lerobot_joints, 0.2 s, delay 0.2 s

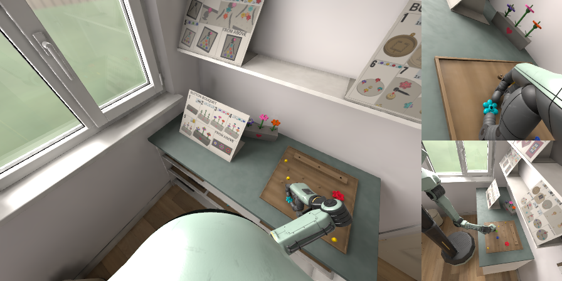R joints 68 13 97 35 -96 -63, 378 -403 826, 0 0 -100, 100 6 0, 13, tips 23 33 129, 24 78 130, 8 52 85, -13 49 75. Torso joints 642. Base. Camera 107 -1 1618, 64 0 -77, 0 -100 0
{"j1.pos": 67.7, "j2.pos": 13.5, "j3.pos": 97.2, "j4.pos": 34.8, "j5.pos": -95.6, "j6.pos": -62.7, "grip.pos": 11, "thumb_x.pos": 22.8, "thumb_y.pos": 33.2, "thumb_z.pos": 128.7, "index_x.pos": 23.7, "index_y.pos": 78.1, "index_z.pos": 130.2, "middle_x.pos": 8.3, "middle_y.pos": 52.1, "middle_z.pos": 84.6, "ring_x.pos": -13.3, "ring_y.pos": 48.8, "ring_z.pos": 74.8, "t1.pos": 642.3, "forward.pos": 0.0, "left.pos": 0.0, "turn_left.pos": 0.0}

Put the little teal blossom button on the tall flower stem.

{"j1.pos": 65.9, "j2.pos": 15.5, "j3.pos": 102.0, "j4.pos": 34.9, "j5.pos": -99.5, "j6.pos": -56.9, "grip.pos": 0, "thumb_x.pos": 23.2, "thumb_y.pos": 38.6, "thumb_z.pos": 126.4, "index_x.pos": 24.4, "index_y.pos": 72.0, "index_z.pos": 127.8, "middle_x.pos": 8.3, "middle_y.pos": 52.1, "middle_z.pos": 79.2, "ring_x.pos": -13.3, "ring_y.pos": 49.9, "ring_z.pos": 70.6, "t1.pos": 642.4, "forward.pos": 0.0, "left.pos": 0.0, "turn_left.pos": 0.0}
